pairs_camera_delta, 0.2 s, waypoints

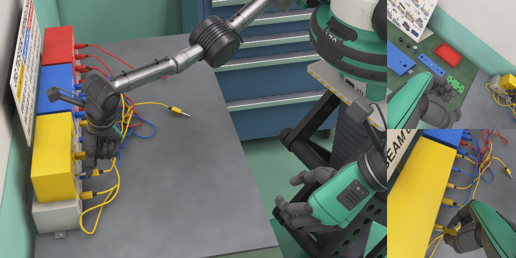R -232 91 1218, -19 96 20, 5 -19 98, 1, tips 15 36 124, 16 60 125, 7 45 63, -10 43 56, -22 42 51. L 155 101 860, -46 4 89, 54 -78 31, 25, tips 15 -26 124, 21 -67 126, 4 -67 125, -12 -68 122, -27 -69 109. Base. Camera 939, -3 -78 -62

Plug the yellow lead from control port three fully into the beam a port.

R: position x=-3 y=+1 z=+0 grip=-1 thumb thumb_x=+3 thumb_y=+16 thumb_z=-6 index index_x=+3 index_y=-18 index_z=-7 middle middle_x=+0 middle_y=+0 middle_z=+0 ring ring_x=+0 ring_y=+0 ring_z=+0 little little_x=+1 little_y=-1 little_z=+1 | L: position x=+0 y=+0 z=+0 grip=+1 ring ring_x=+0 ring_y=+1 ring_z=+0 little little_x=+0 little_y=+0 little_z=+0 | base forward=+0 left=+0 turn_left=+0.0
